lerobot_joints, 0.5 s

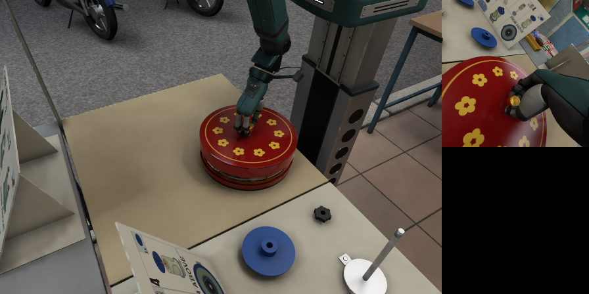R joints -24 68 139 -62 0, 334 136 110, -3 -2 -100, 91 41 -4, 18, tips 15 28 124, 24 61 125, 6 61 126. Torso joints 881. Base. Camera 700 705 701, -31 -64 -70, -90 44 1
{"j1.pos": -23.6, "j2.pos": 68.3, "j3.pos": 139.1, "j4.pos": -62.2, "j5.pos": -0.5, "grip.pos": 19, "thumb_x.pos": 15.0, "thumb_y.pos": 27.9, "thumb_z.pos": 124.4, "index_x.pos": 24.1, "index_y.pos": 60.8, "index_z.pos": 125.3, "middle_x.pos": 5.8, "middle_y.pos": 61.1, "middle_z.pos": 125.8, "t1.pos": 880.6, "forward.pos": 0.0, "left.pos": 0.0, "turn_left.pos": 0.0}

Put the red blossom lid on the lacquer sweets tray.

{"j1.pos": -23.7, "j2.pos": 68.9, "j3.pos": 137.0, "j4.pos": -58.4, "j5.pos": -0.9, "grip.pos": 4, "thumb_x.pos": 17.5, "thumb_y.pos": 54.2, "thumb_z.pos": 115.2, "index_x.pos": 21.8, "index_y.pos": 48.8, "index_z.pos": 120.8, "middle_x.pos": 5.4, "middle_y.pos": 48.2, "middle_z.pos": 119.8, "t1.pos": 880.7, "forward.pos": 0.0, "left.pos": 0.0, "turn_left.pos": 0.0}
